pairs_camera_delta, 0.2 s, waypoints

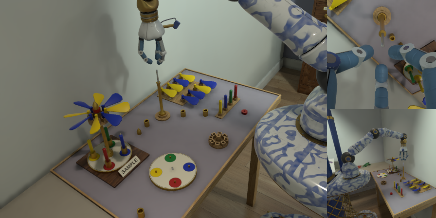R -30 -181 1099, 11 80 59, -31 59 -75, 23, tips 0 -20 147, 16 9 146, -16 9 146. Base. Camera 761, -10 -80 -59

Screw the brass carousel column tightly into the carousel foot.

position x=+1 y=+26 z=+18 rotation rx=+0.0 ry=+0.5 rz=+0.6 grip=+2 thumb thumb_x=+0 thumb_y=+0 thumb_z=+0 index index_x=+1 index_y=+1 index_z=+1 middle middle_x=-1 middle_y=+1 middle_z=+1 | base forward=+0 left=+0 turn_left=+0.0
